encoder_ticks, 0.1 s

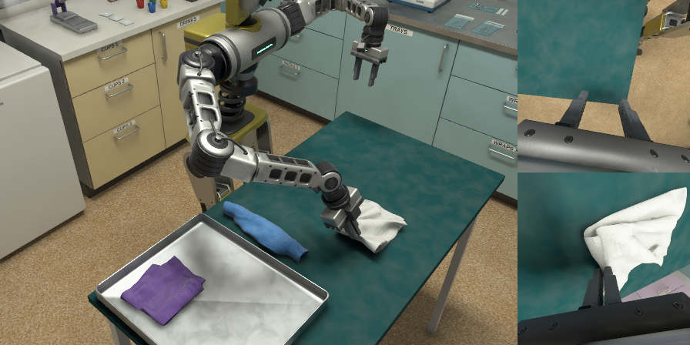R joints 77 46 -100 92 -109 45 61, 533 -177 50, 36 25 -90, 7 95 30, 5. L joints 118 96 -113 132 97 -93 -63, 281 340 203, -1 -10 -99, -98 19 -1, 51. Torso joints 478. Base. Camera 881 -1111 1003, -45 64 -62, 81 58 1
2919,2567,907,3095,803,2565,2741,5,3394,3135,768,3555,3152,991,1332,51,478,0,0,2048

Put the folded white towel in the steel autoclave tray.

2922,2598,911,3088,831,2572,2694,4,3394,3135,767,3555,3151,991,1331,51,478,0,0,2048
